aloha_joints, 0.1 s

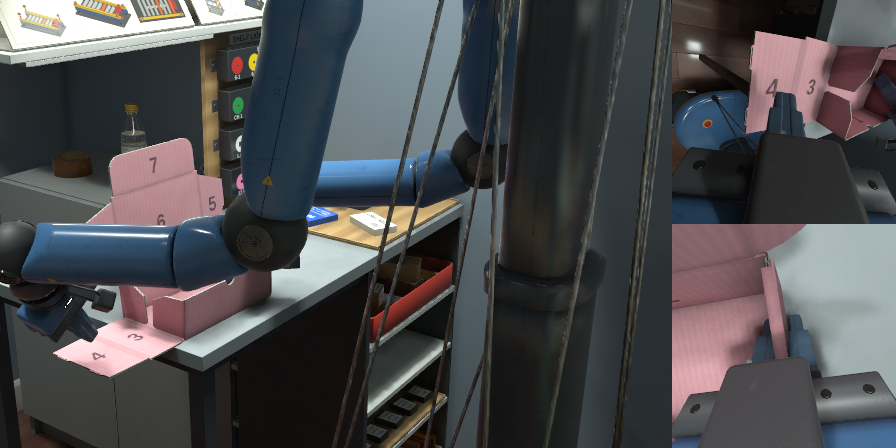R joints -21 -8 92 -17 -54 28, 482 -117 23, 55 -5 -83, -2 -100 4, 14. L joints 23 4 83 39 -91 -21, 467 231 55, 20 -60 -78, -2 -80 61, 0. Torso joints 838. Base. Camera -445 995 627, 51 -79 -33, -84 -54 2
[0.405, 0.063, 1.452, 0.675, -1.582, -0.371, 0.00, -0.368, -0.135, 1.601, -0.301, -0.949, 0.490, 0.15, 0.838, 0.000, 0.000, 0.000]

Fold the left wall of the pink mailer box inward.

[0.506, 0.169, 1.163, 0.742, -1.550, -0.547, 0.00, -0.378, -0.137, 1.567, -0.359, -0.900, 0.531, 0.10, 0.838, 0.000, 0.000, 0.000]
